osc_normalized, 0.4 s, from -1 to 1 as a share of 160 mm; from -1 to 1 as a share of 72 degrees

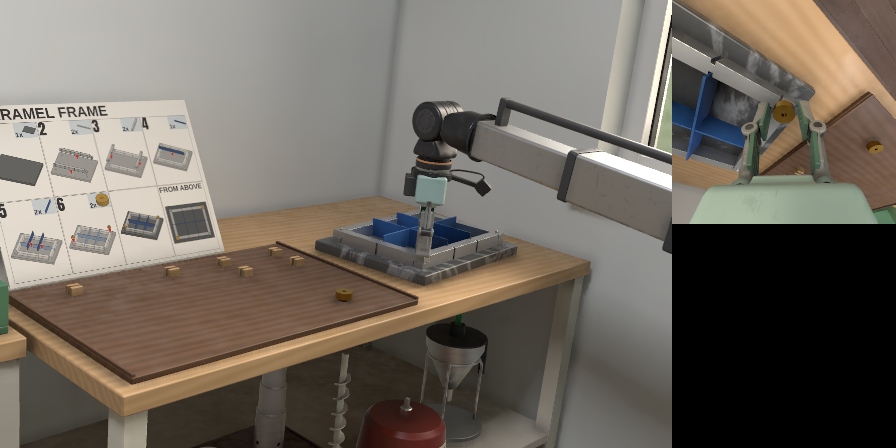R 839 -30 65, 0 0 -100, -64 77 0, 36. Base. Camera -150 1242 521, 67 -70 -26, -70 -70 9

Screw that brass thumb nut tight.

[-0.001, -0.002, 0.000, 0.001, -0.001, 0.004, 1.00, 0.000, 0.000, 0.000]
